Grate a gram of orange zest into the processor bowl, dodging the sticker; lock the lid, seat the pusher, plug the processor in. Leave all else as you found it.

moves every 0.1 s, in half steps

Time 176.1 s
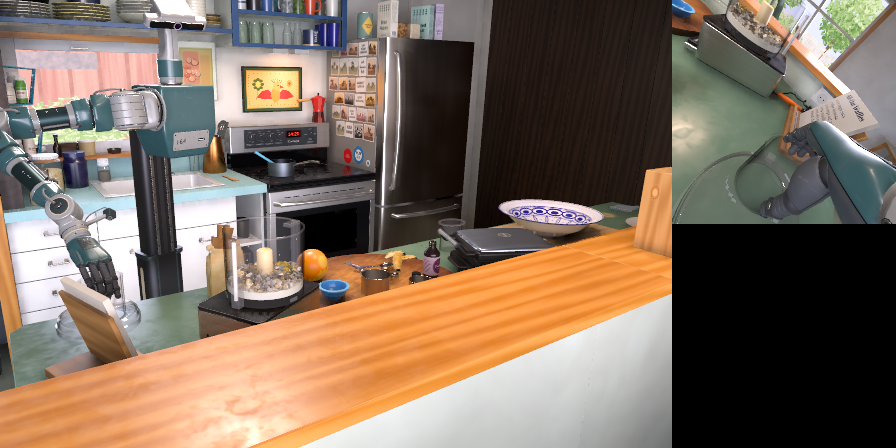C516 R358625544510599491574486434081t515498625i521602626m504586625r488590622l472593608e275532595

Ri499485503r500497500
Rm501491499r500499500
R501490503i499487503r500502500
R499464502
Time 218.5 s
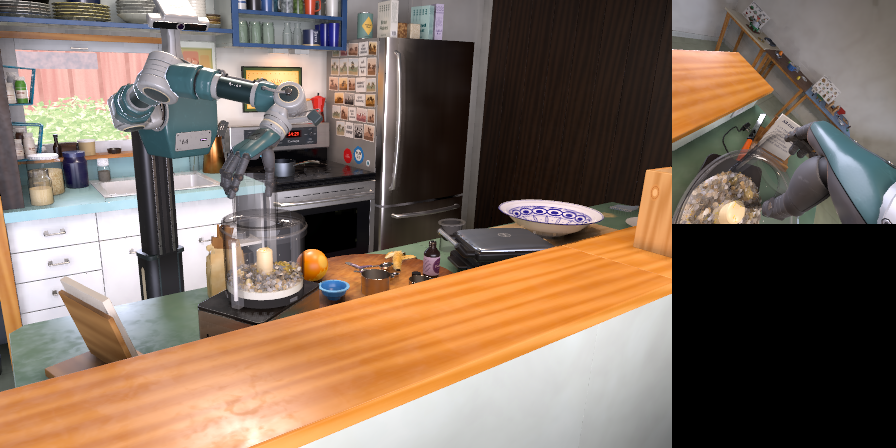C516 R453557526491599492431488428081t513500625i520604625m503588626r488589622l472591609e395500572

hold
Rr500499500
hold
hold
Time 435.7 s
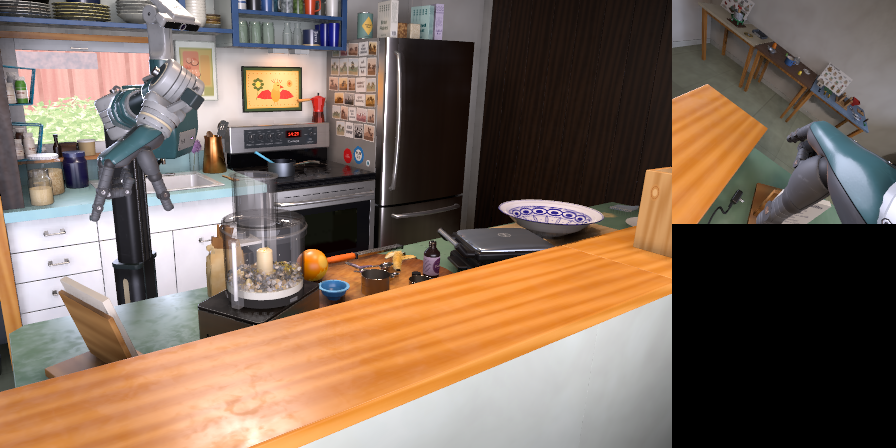C516 R414551458506599491422499438072t515488623i515605624m506544574r490540566l479539560e381519546

hold
hold
hold
hold
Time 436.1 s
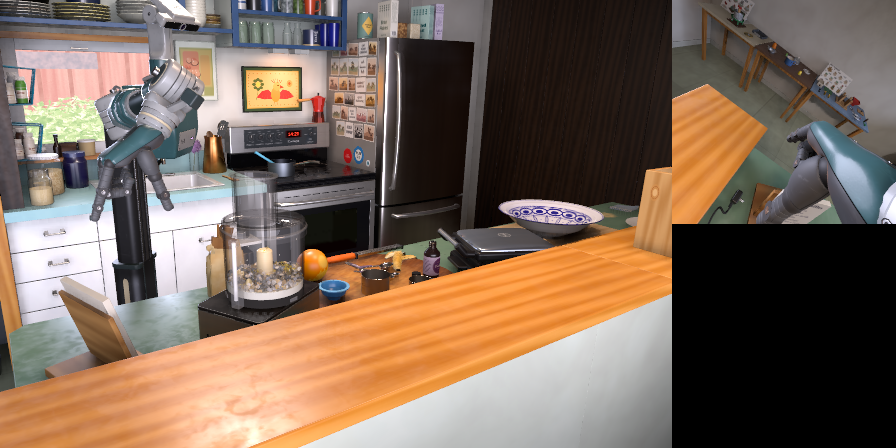C516 R414551458506599491422499438072t515488623i515605624m506544574r490540566l479539560e381519546

hold
hold
hold
hold
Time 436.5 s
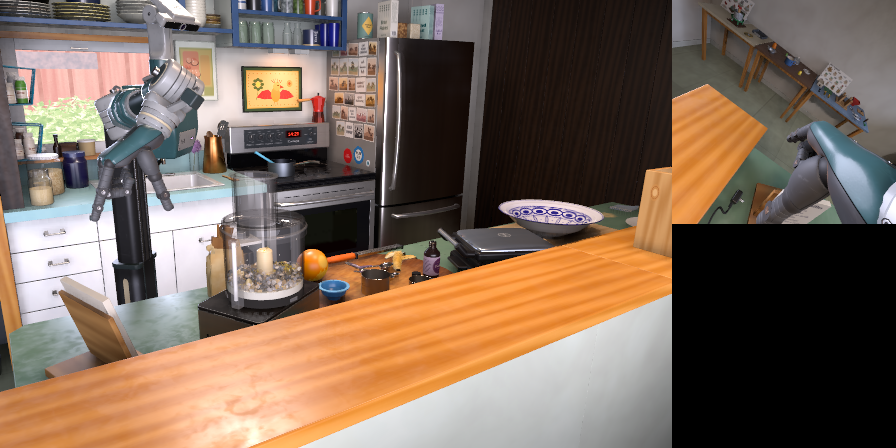C516 R414551458506599491422499438072t515488623i515605624m506544574r490540566l479539560e381519546

hold
hold
hold
hold
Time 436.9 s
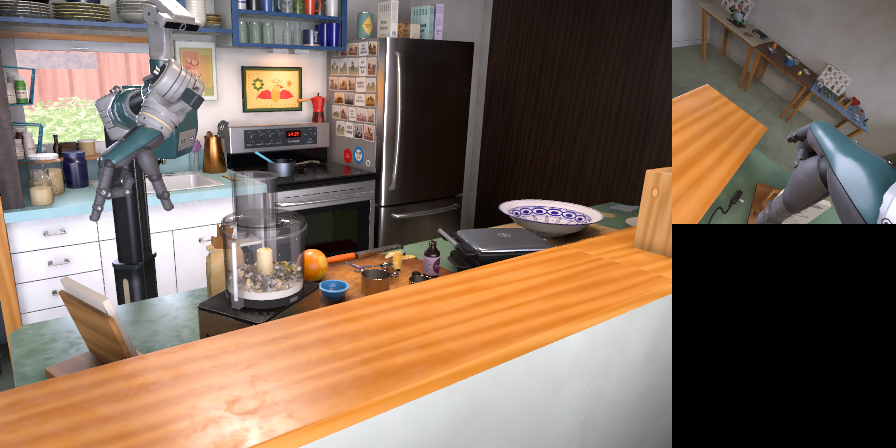C516 R414551458506599491422499438072t515488623i515605624m506544574r490540566l479539560e381519546

hold
hold
hold
hold
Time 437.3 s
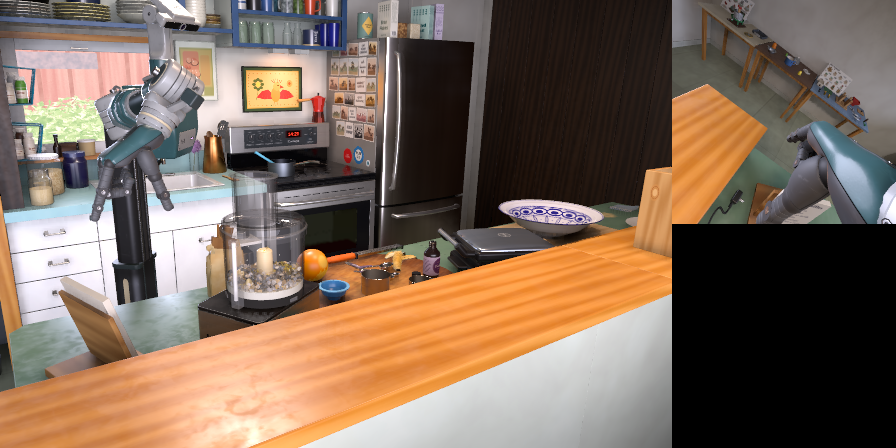C516 R414551458506599491422499438072t515488623i515605624m506544574r490540566l479539560e381519546

hold
hold
hold
hold
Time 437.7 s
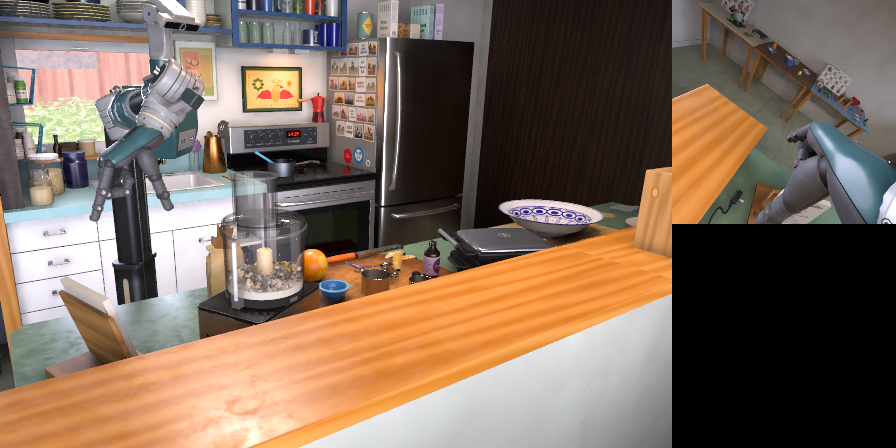C516 R414551458506599491422499438072t515488623i515605624m506544574r490540566l479539560e381519546

hold
hold
hold
hold
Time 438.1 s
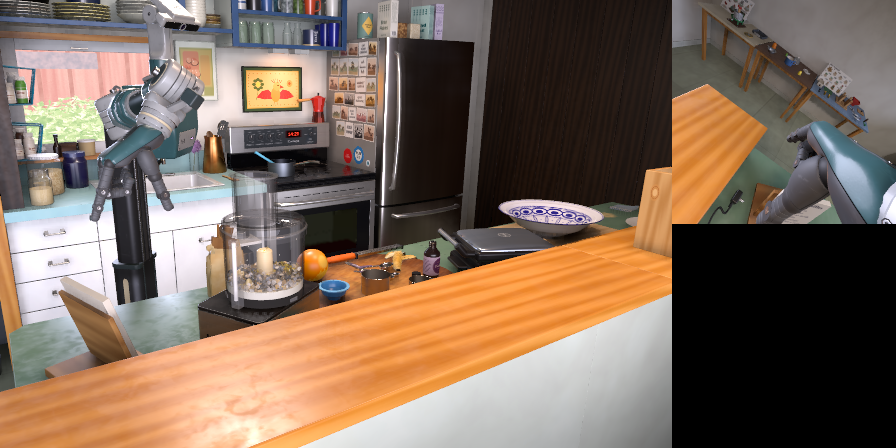C516 R414551458506599491422499438072t515488623i515605624m506544574r490540566l479539560e381519546

hold
hold
hold
R496502507
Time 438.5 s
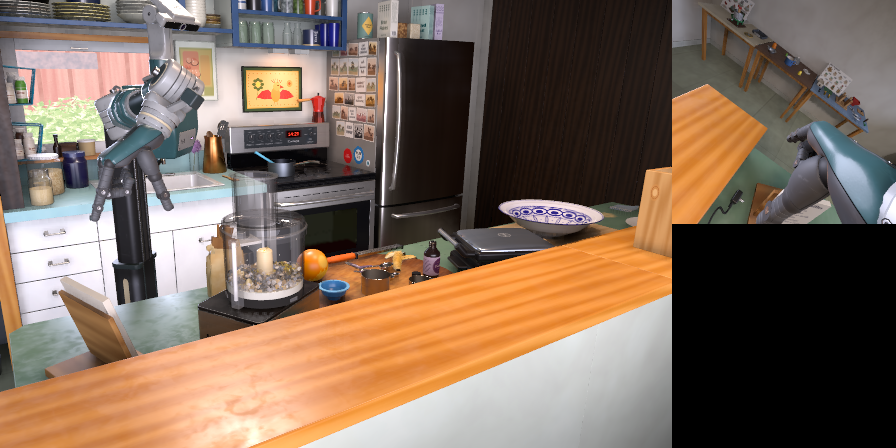C516 R414551458506599491422499438072t515488623i515605624m506544574r490540566l479539560e381519546

R496508507e513506502
R497520505e517518504
R498528506e515530503
R498538506e512538503
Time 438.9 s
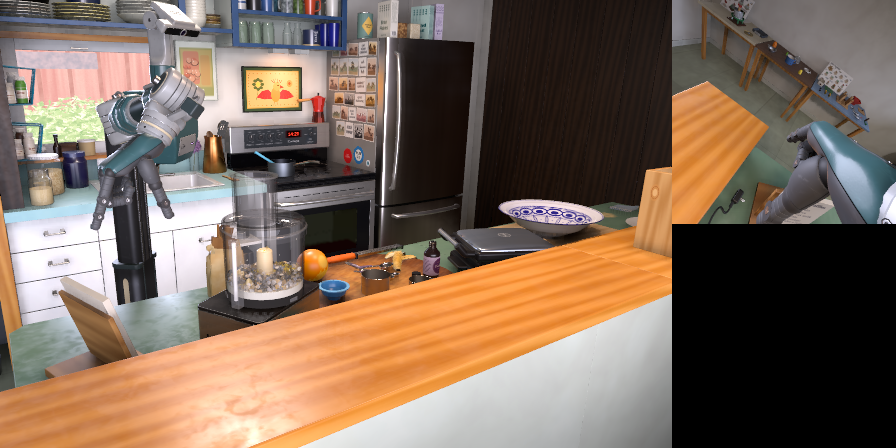C516 R414555458506599491422500438072t515488623i515605624m506544574r490540566l479539560e381523546

R496548507e509546501
R496556507e506550502
R496552507e509548501
R496546507e511546502
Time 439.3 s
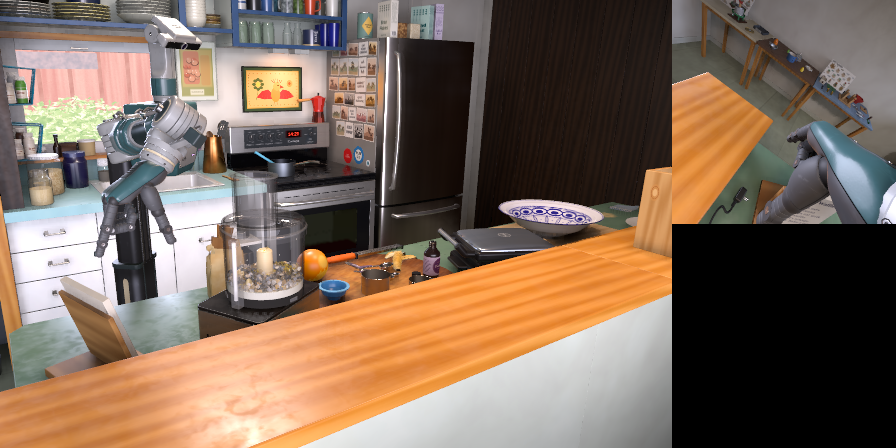C516 R414567458506599491422499438072t515488623i515605624m506544574r490540566l479539560e381533546

R496542507e512544503
R497542505e515542503
R498540506e515542503
R497544508e512544503
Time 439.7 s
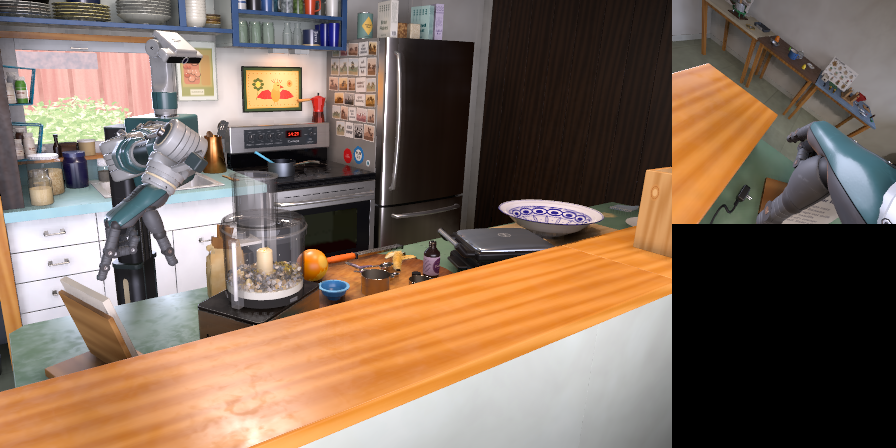C516 R414577458506599491422499438072t515488623i515605624m506544574r490540566l479539560e381543546

R496544507e511544502
R495544504e511544502
R497540505e512544503
R497542508e512544503
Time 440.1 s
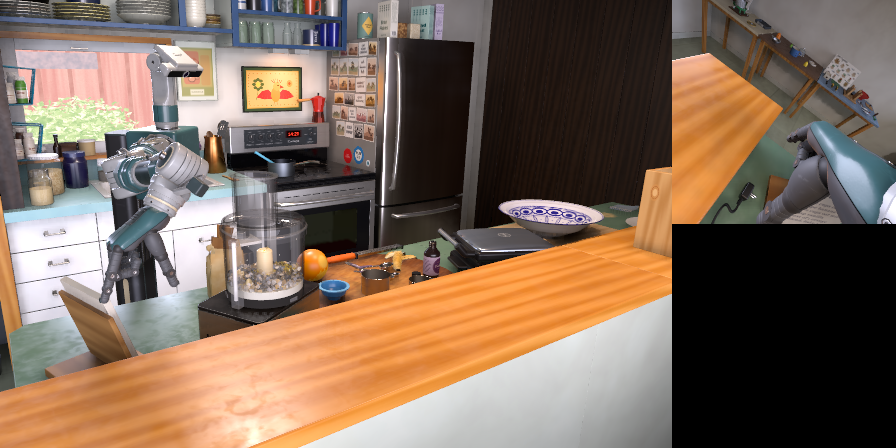C516 R414587458506599491422499438072t515488623i515605624m506544574r490540566l479539560e381553546

R497542508e512544503
R497542505e512544503
R497542505e512544503
R497538505e512542503
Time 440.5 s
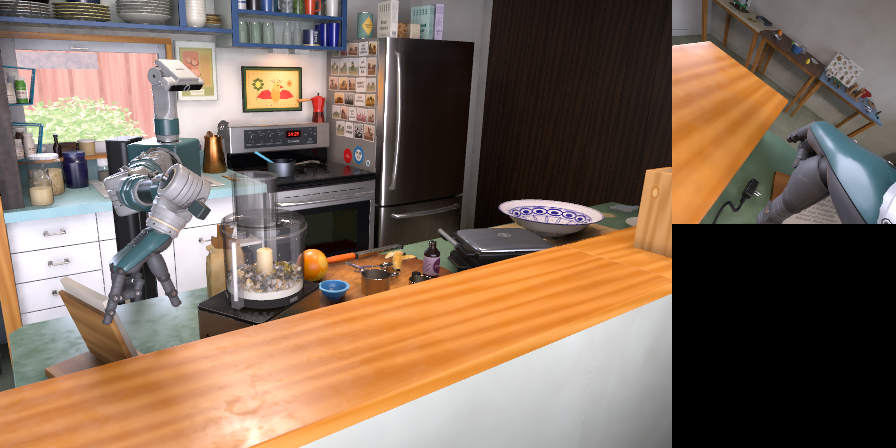C516 R414596458506599491422499438072t515488623i515605624m506544574r490540566l479539560e381563546

R497528505e514534504
R496516507e513522502
hold
hold
